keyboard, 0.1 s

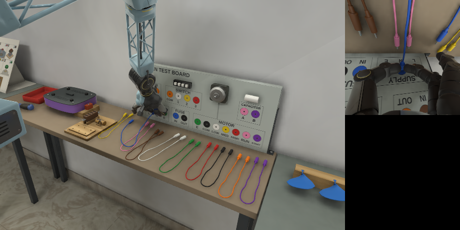R -80 537 1087, 12 82 56, -91 -14 39, 5, tips 0 -16 158, 30 94 176, 0 12 161, -30 97 175. Camera 601, 1 45 89, 100 -2 0

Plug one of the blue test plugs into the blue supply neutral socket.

> s1 x5 thumb 0 -6 3 middle 0 9 6 ring 0 2 0
